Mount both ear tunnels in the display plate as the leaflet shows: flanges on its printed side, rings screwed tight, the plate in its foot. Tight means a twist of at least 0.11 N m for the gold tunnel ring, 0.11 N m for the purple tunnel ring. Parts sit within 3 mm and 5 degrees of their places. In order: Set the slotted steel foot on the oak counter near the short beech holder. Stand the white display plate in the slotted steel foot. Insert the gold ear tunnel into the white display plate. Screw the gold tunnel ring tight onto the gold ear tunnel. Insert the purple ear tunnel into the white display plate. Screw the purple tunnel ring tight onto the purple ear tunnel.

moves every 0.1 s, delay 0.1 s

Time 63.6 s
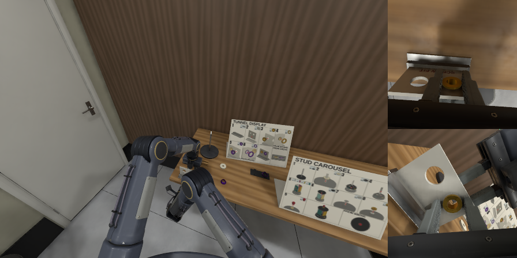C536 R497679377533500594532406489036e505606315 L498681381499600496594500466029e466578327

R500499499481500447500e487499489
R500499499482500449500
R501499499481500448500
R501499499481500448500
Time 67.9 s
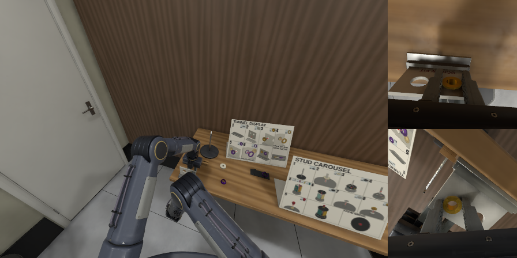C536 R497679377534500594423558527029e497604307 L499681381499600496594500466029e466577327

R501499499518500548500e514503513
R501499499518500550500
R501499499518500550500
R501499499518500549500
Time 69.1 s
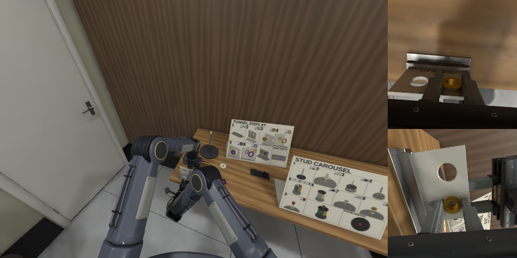C536 R497679377533500594514401495029e513609321 L499681381499600496594500466028e466578327

R501499499516500544500e502500501
R501499499514500539500e500500500
R501500499511500532500e499498499
R501499499510500528500
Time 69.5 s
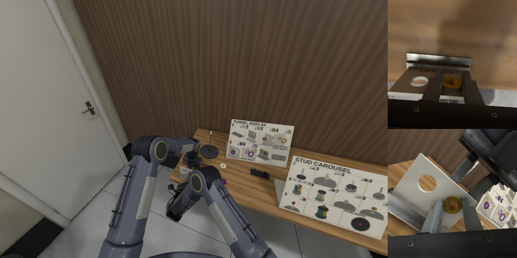C536 R497679377533500594569431476029e513609320 L499681381499600496594500466028e466578327

R501500499508500523500e503502502
R501500499507500519500e497499498
R501500499505500515500
R501499499504500511500
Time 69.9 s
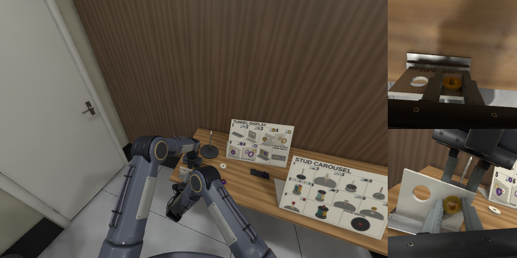C536 R497679377533499594586460469029e512609320 L499681381499600497594500466028e466578327

R501499499502500507500
hold
hold
R501499499502500504500
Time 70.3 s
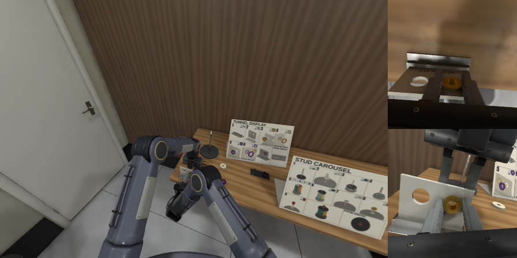C536 R497679377533500594589468468029e513609320 L498681381499600496594500466028e466577327

R501499499504500509500
R501499499504500510500
R501499499503500509500
hold
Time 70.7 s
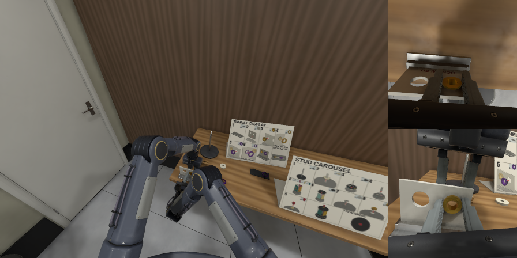C536 R497679377533500594592478467029e513609321 L499681381499600497594500466028e466577327

R501499499501500502500
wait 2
R501499499500500501515 L500499499500500500515
R501499499500500501508 L500499499500500500507
hold
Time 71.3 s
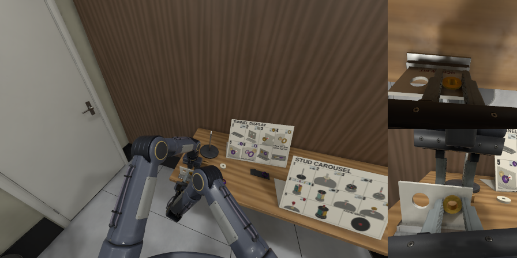C536 R497679377533500594593482467028e514609321 L499681381498600497594500466028e466577327

hold
hold
hold
hold
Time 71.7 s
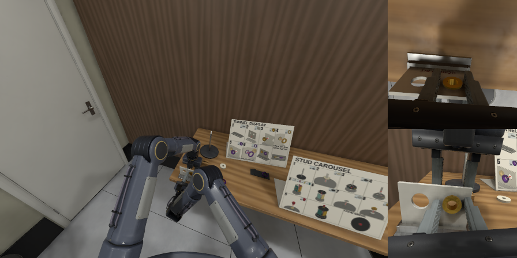C536 R498679377533500594593482467036e514609321 L498681381498600497594500466035e466577327

hold
R496499488500500500540 L502489503
R491498476499500500540 L504478507
R489492470492500504540 L505470510
R492483472483501509537 L505470511
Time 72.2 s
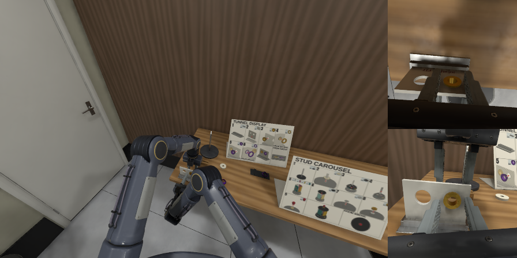C536 R495679372533501594593482467043e512609320 L499677382499600496594500466035e466576327

R505474483476501512500 L505473510
R520470496472501514500 L504480507
R537480505472502514500 L503489503
R549492508471502514500
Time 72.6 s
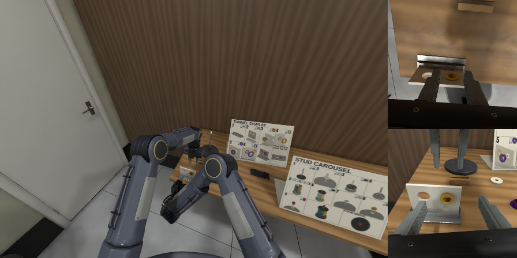C536 R497669365531536588595487471080e528588321 L501666387499600496594500466035e467575326

R553502507471502514500
R553505506470503514500e584483486
R552506506470503513500e575494484
R552506507471503513500e565502484
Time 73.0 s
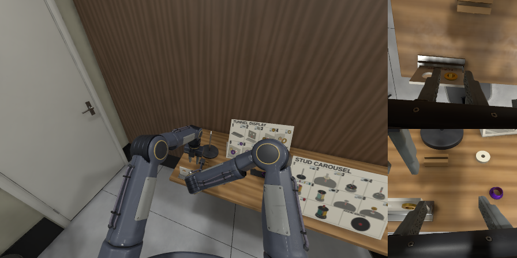C536 R519669368523575562596494472080e564575318 L501665387499600496594500466035e466575326

R552506506471504513500e556512487
R549508505472504512500e546523493
R540514503474503511500e533531501
R530519500477502509500e521535508
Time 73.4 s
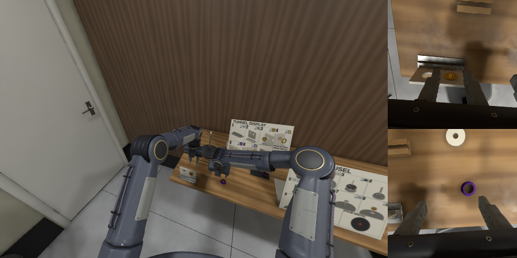C536 R541672371509597523595499468080e589579313 L501665387499600496594500466035e466575326

R516521498486501505500
R504520498494500502500
R499512498
R499503499
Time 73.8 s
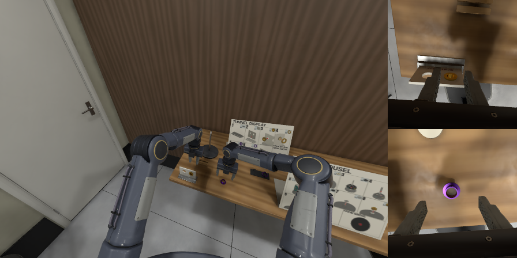C536 R549681371499600500594501466080e594591315 L501665387498600496594500466035e466575326

hold
hold
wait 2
R499499499 L498500499
R498499499
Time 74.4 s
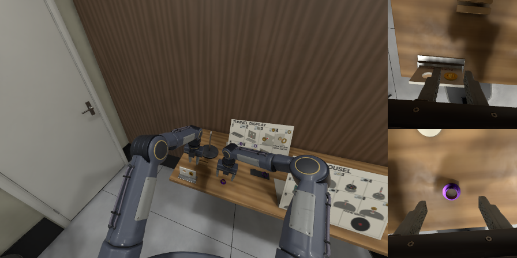C536 R549682371500600500594500466080e594591316 L501665387498600496594500466035e466575326

hold
hold
hold
R500513500500500500474
R500526501 L499499499
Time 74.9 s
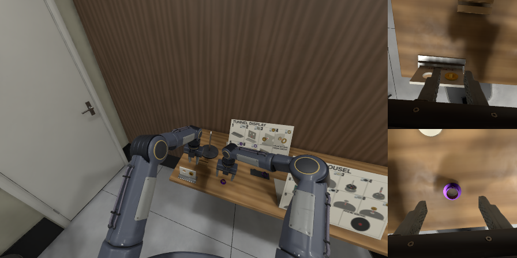C536 R548682371500600500594500466080e594591316 L500665387498600496594500466035e466575326

R500527500
R500519499
R500510499
R500503499
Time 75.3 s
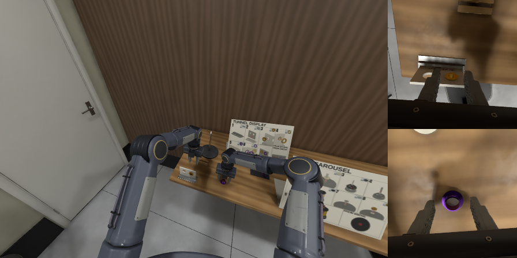C536 R549692372500600500594500466054e593597318 L500665387498600496594500466035e466575326

hold
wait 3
R499499499500500500460
R499499499500500500460
R500499499500500500460
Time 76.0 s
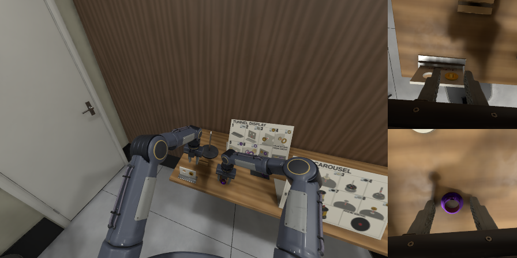C536 R549693372500600500594500466054e593597319 L500665387498600496594500466035e466575326

R500499499501500500460
R500499499501500500464
hold
hold
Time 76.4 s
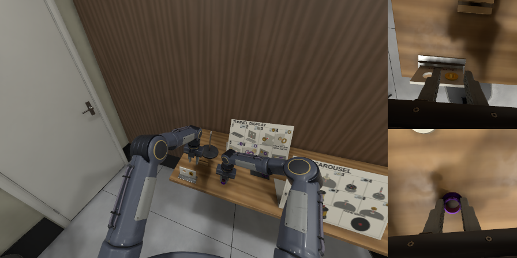C536 R549693372500600500594500466024e593597319 L500665387498600496594500466035e466575326

R499500499
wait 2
R499488499500499501500e504499497 L502489497499490496516
R498477499501495502500 L505479493498479492500
R495474497503484507500 L511476482495470489500
R490477495505473512500 L517478472492463486500
